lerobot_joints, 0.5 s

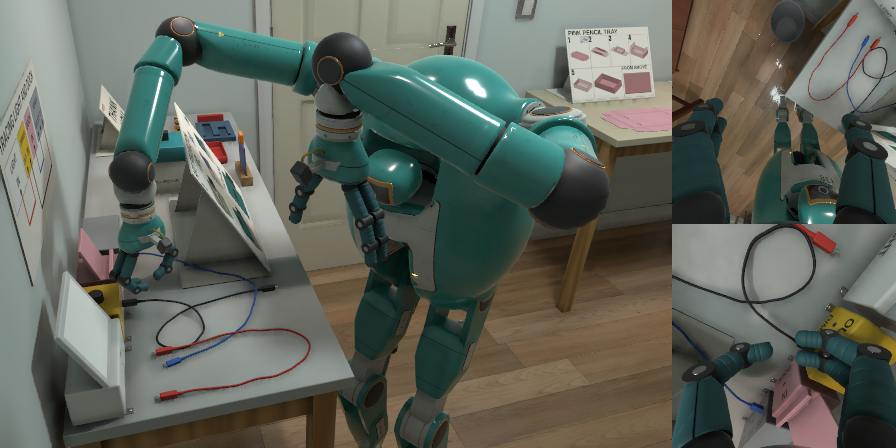R joints 106 64 -119 92 110 -55 35, 491 -296 79, 0 1 -100, 100 5 0, 22, tips 0 -20 129, 12 19 131, -12 19 131. L joints 99 49 -53 98 -77 110 -16, 427 104 334, 0 0 -100, 0 -100 0, 126, tips 0 75 145, 12 -74 147, -12 -74 147. Torso joints 481. Base. Camera 962 552 757, -66 -55 -51, -66 75 4
{"right_j1.pos": 105.8, "right_j2.pos": 64.4, "right_j3.pos": -118.9, "right_j4.pos": 92.1, "right_j5.pos": 109.7, "right_j6.pos": -55.1, "right_j7.pos": 35.0, "right_grip.pos": 17, "right_thumb_x.pos": 0.0, "right_thumb_y.pos": -19.7, "right_thumb_z.pos": 129.5, "right_index_x.pos": 11.5, "right_index_y.pos": 19.0, "right_index_z.pos": 131.0, "right_middle_x.pos": -11.5, "right_middle_y.pos": 19.0, "right_middle_z.pos": 130.5, "left_j1.pos": 99.3, "left_j2.pos": 49.4, "left_j3.pos": -53.2, "left_j4.pos": 98.2, "left_j5.pos": -77.0, "left_j6.pos": 110.4, "left_j7.pos": -16.0, "left_grip.pos": 100, "left_thumb_x.pos": 0.0, "left_thumb_y.pos": 75.1, "left_thumb_z.pos": 145.4, "left_index_x.pos": 11.5, "left_index_y.pos": -74.1, "left_index_z.pos": 146.5, "left_middle_x.pos": -11.5, "left_middle_y.pos": -74.1, "left_middle_z.pos": 146.5, "t1.pos": 480.6, "forward.pos": 0.0, "left.pos": 0.0, "turn_left.pos": 0.0}

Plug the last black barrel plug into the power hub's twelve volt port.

{"right_j1.pos": 109.1, "right_j2.pos": 63.1, "right_j3.pos": -123.1, "right_j4.pos": 93.8, "right_j5.pos": 111.3, "right_j6.pos": -52.5, "right_j7.pos": 69.3, "right_grip.pos": 17, "right_thumb_x.pos": 0.0, "right_thumb_y.pos": -19.6, "right_thumb_z.pos": 129.5, "right_index_x.pos": 11.5, "right_index_y.pos": 19.1, "right_index_z.pos": 130.9, "right_middle_x.pos": -11.5, "right_middle_y.pos": 18.8, "right_middle_z.pos": 130.4, "left_j1.pos": 99.5, "left_j2.pos": 49.5, "left_j3.pos": -53.1, "left_j4.pos": 98.3, "left_j5.pos": -77.0, "left_j6.pos": 110.5, "left_j7.pos": -15.9, "left_grip.pos": 100, "left_thumb_x.pos": 0.0, "left_thumb_y.pos": 75.1, "left_thumb_z.pos": 145.4, "left_index_x.pos": 11.5, "left_index_y.pos": -74.1, "left_index_z.pos": 146.5, "left_middle_x.pos": -11.5, "left_middle_y.pos": -74.1, "left_middle_z.pos": 146.5, "t1.pos": 480.1, "forward.pos": 0.1, "left.pos": -0.1, "turn_left.pos": 0.0}
